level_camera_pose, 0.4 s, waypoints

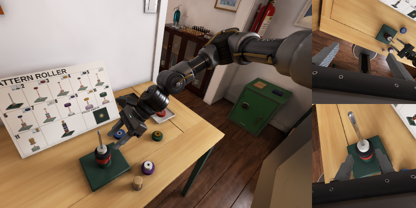R -102 447 343, -64 67 -37, -50 0 87, 51. L -324 69 182, 0 100 0, 64 0 77, 110. Camera 582, 7 62 78, 99 -11 0
R475612336436567463450500587051 L419517296500600500564500577110

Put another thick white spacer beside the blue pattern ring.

R465617330436567463450500587051 L419517295
